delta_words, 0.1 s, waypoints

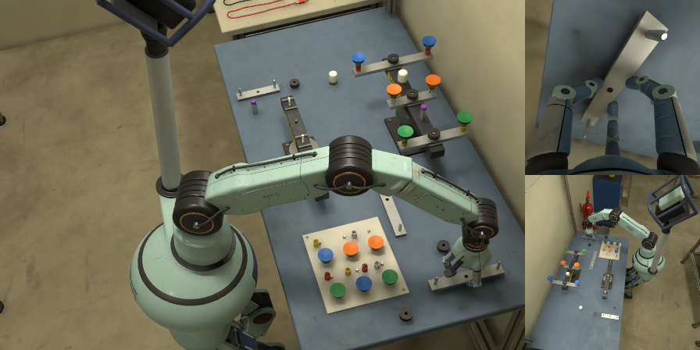R 378 1570 894, 0 100 1, -22 -1 98, 40, tips 0 -24 148, 25 16 148, -25 16 148. Base. Camera 1597, -7 78 62, 100 9 0

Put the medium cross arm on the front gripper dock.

R left 15 up 50 away 13 tipnear 1 close 15t500525488i491482494m509481494 B500500500
